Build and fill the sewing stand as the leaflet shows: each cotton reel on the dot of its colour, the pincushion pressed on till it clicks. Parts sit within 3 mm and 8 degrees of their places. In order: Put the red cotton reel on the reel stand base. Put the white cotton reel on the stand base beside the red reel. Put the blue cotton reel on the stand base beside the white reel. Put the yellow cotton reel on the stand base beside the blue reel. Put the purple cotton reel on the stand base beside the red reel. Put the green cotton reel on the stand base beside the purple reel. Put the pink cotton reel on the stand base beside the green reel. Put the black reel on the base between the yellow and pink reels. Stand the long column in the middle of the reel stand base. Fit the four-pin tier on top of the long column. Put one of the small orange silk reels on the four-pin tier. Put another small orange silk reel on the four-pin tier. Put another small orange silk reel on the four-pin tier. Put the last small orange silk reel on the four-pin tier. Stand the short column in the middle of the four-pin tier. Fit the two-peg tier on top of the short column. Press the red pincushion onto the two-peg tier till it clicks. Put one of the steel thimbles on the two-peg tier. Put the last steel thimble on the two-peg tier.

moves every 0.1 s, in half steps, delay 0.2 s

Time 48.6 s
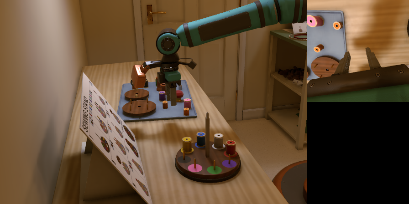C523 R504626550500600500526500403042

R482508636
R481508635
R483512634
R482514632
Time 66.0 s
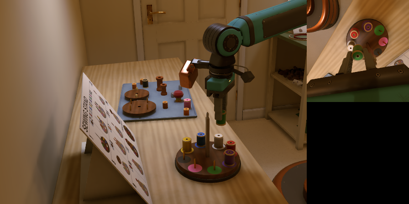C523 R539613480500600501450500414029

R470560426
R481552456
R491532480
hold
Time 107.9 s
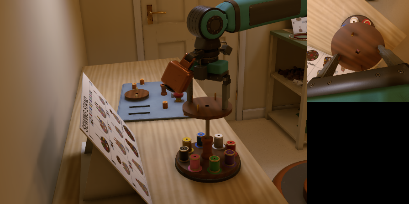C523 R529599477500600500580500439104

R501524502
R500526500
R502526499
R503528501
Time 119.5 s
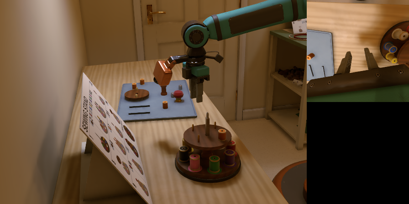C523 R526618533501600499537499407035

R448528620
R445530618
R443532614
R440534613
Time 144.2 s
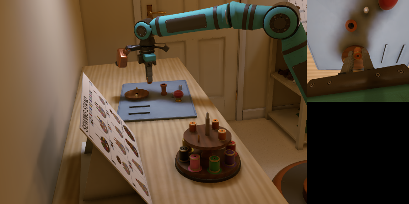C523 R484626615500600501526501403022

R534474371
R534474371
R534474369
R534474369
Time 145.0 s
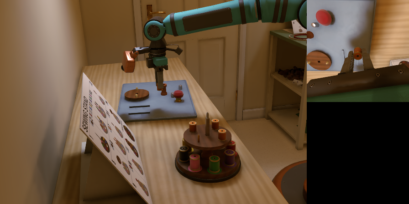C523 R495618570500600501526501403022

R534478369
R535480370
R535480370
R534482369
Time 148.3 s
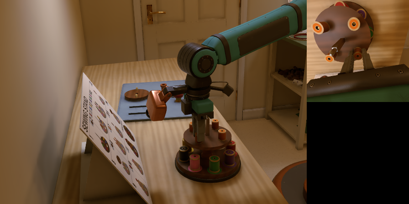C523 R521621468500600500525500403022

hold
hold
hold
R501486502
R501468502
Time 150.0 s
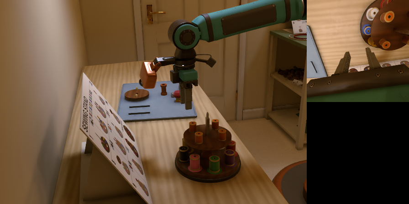C523 R515612509500600499522499403042

R484506631
R486508632502504499500
R485508630
R485510630503504501500
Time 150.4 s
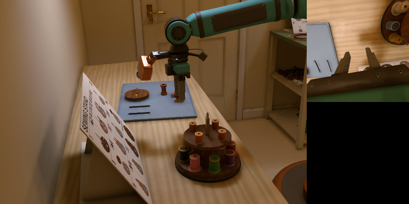C523 R512613532500600499521499402042

R484512631501504502500
R484512631
R484512631500504500500
R483514629
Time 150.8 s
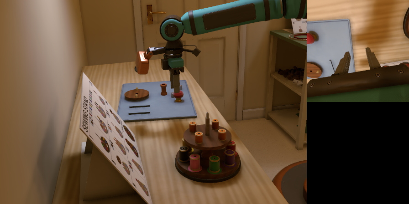C523 R509615554500600499518499402042

R483516629503504501500
R484516631
R485518630503504501500
R485520630
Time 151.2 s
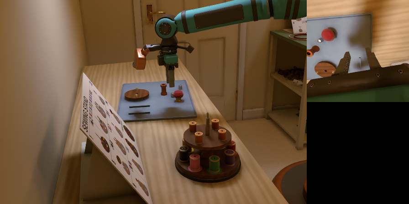C523 R505618577500600499516499401042

R484522628
R483524627502502499500
R484528624502504499500
R485534621
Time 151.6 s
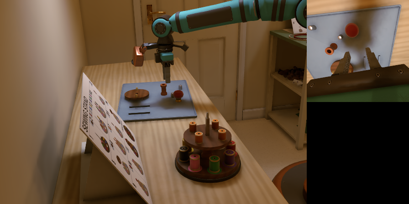C523 R502622600500600499515499401042

R488536601501502502500
R494536574
R499526541
R500514518
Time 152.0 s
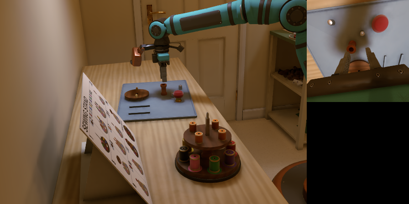C523 R499628620500600499513499401042

hold
hold
hold
R502498499
R504508498
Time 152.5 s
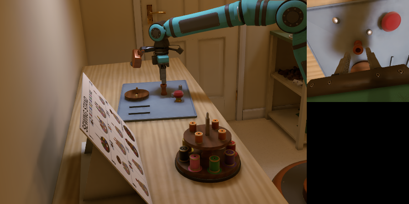C523 R499631623500600500513500401042

R504518498
R504526498
R502526499
R502522499
R502516499
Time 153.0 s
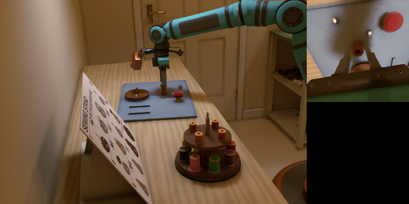C523 R499634623500600500513500401042

R504508498
R502502499500500500480
hold
hold
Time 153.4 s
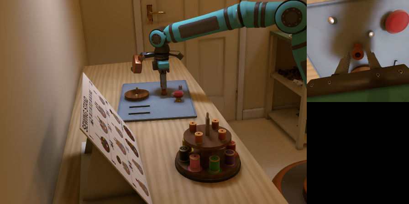C523 R499638623500600500513500401042

hold
R504494498
R504478495
R506460486500500500490
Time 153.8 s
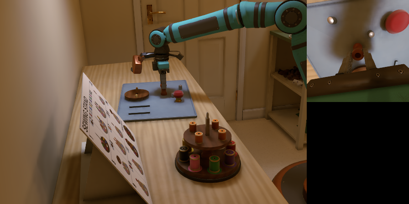C523 R499638623500600500513500401029

R511442456
R518436423
R523434397
R525438385
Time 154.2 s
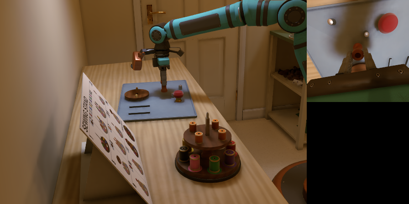C523 R500632619500600500513500401029

R527444379
R527448377
R526450375
R527450377
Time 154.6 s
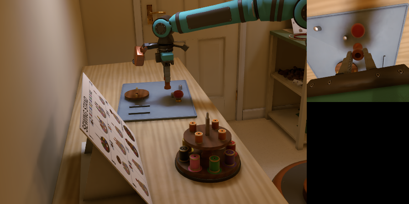C523 R504622599500600500513500401029

R526452375
R528456374
R528456374
R528458374
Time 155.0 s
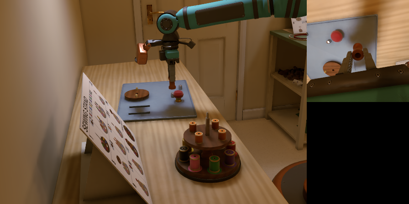C523 R508613578500600500513500401029

R528458374
R527458372
R527460372
R527462372
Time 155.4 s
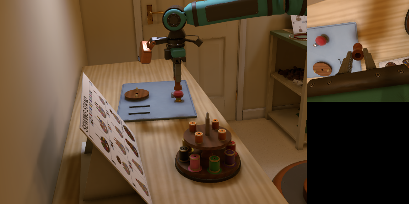C523 R513607556500600500513500401029

R527462372
R527464372
R527464372500500500500
R527466372
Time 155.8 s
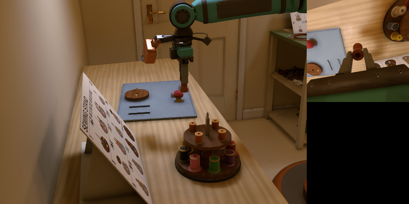C523 R517600534500600500513500401029

R528468370
R528470370
R528474370
R528476370
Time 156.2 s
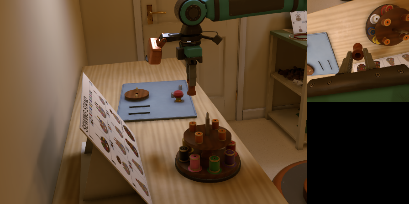C523 R522595511500600501513501401029

R526482371
R526488378
R521502403
R514512433
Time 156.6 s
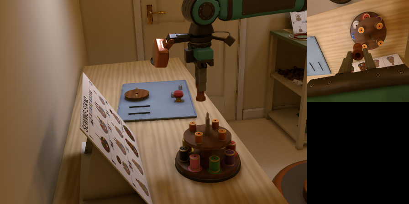C523 R526591489500600501513501401029

R507512467
hold
R501500497
hold
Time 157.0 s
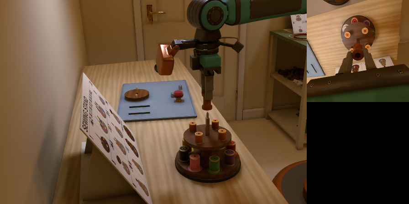C523 R529593477500600500513500401029

hold
R503500501
R503508501
R503516501
R501522502
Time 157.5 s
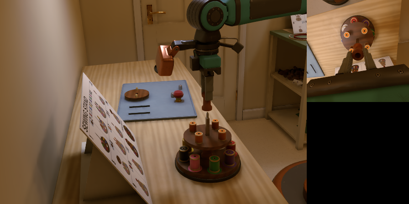C523 R529593477500600500513500401029

R501524502
R503524501
R503526501
R503528501
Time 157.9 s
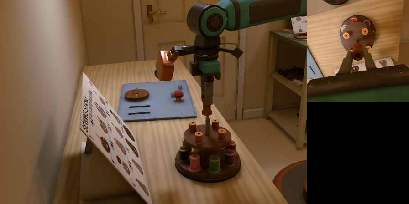C523 R528598477500600500513500401029

R503532501
R502544499
R502556499
R502556499
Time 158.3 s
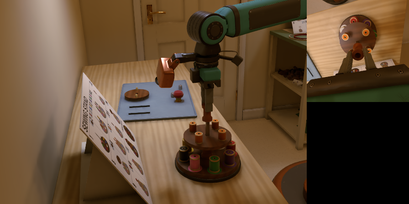C523 R529603477500600500513500401029

R503550501
R503536501
R501526502
hold
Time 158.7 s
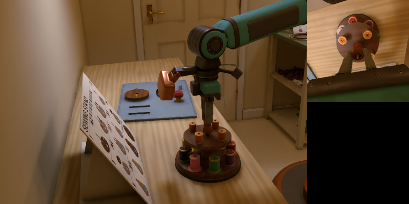C523 R529613477500600500513500401029

hold
hold
R500500500500502500513
hold
hold
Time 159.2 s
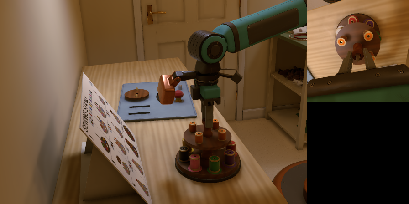C523 R529615477500600500513500401029

R503498501
R503492501
R503470501
R502446504
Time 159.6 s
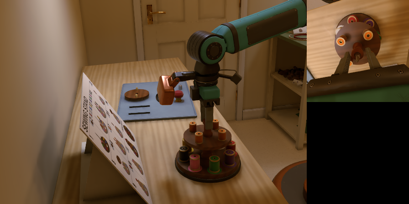C523 R528615477500600500512500401042

R498428510
R491428525
R476442558
R463460592
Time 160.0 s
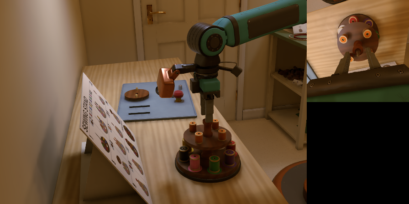C523 R528608478500600500512500401042

R453478616500502500500
R448492625500502500540
R447502626500502500540
R447508626502502499540
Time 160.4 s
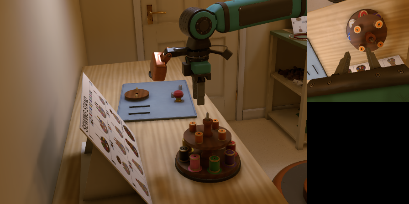C523 R523600491500600500512500401042

R448512625503504501538
R448516625
R449516626
R448520625501502502500
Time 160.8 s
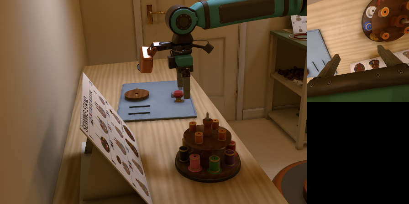C523 R513602513501600500510499401110

R448522625
R448522623501504502500
R448524625
R449526622502504499500
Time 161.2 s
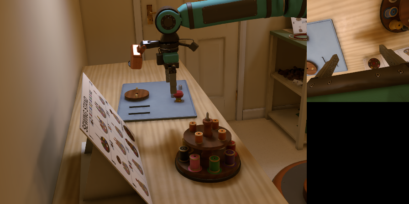C523 R504605534500600499509499400110

R449528622
R449528622
R449530622501502502500
R449530622501504502500
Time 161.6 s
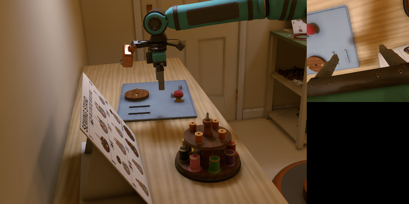C523 R494610556501600500507499400110

R451532621
R451532621503504501500
R451536621
R450538619
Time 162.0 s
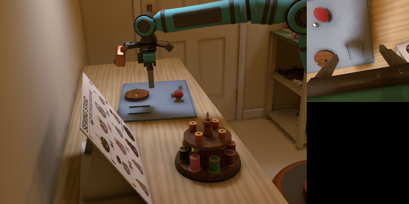C523 R485615577500600499505499400110

R449540618501502502500
R451542617501504502500
R455546615
R459550606
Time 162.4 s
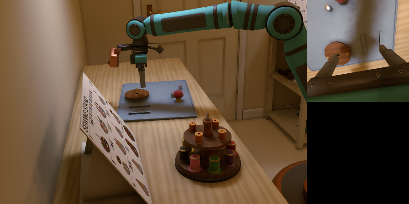C523 R476622598500600500504500400110

R468548580
R478540552
R491522525
R498508510
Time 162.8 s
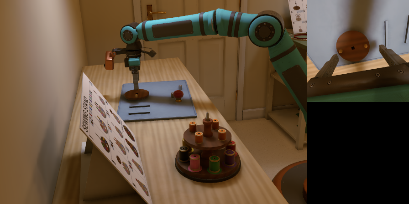C523 R468631617500600500502500400110

hold
hold
R504500498
R505508497
